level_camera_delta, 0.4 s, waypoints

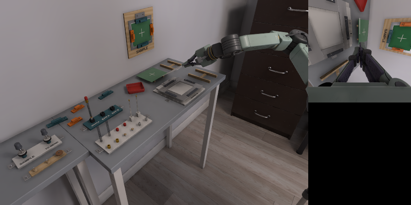R 151 426 927, -61 57 55, -42 -82 38, 0. Base. Camera 567, -2 58 82, 100 3 0

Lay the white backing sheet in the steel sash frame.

R506519437499500500500 B500500500
